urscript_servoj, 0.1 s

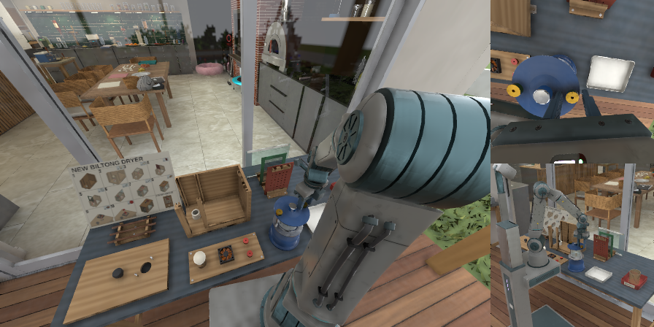R joints 49 4 20 132 -1 44 132, 354 -161 217, 1 1 -100, 34 -94 -1, 38. Torso joints 498. Base. Camera 7 135 758, 75 -14 -65, -18 -98 0
servoj([0.8545, 0.0705, 0.3562, 2.3031, -0.0185, 0.7691, 2.3043])
rq_move(167)
set_torso([0.498])
set_base([0.000, 0.000, 0.0000])

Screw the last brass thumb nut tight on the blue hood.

servoj([0.8555, 0.0593, 0.3557, 2.2962, -0.0128, 0.7863, 2.2984])
set_base([0.000, 0.000, -0.0002])
